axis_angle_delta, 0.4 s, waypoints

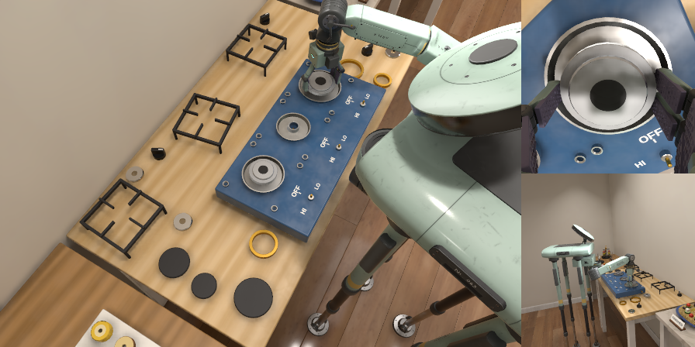R 579 -164 89, 0 0 -100, -28 -96 0, 90. Base. Camera 59 518 983, 38 -32 -87, -65 -76 0

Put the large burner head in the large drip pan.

rotation: 0.51 0.83 -0.20 0.1; gripper: 10.4
base: 0.0 0.0 0.0
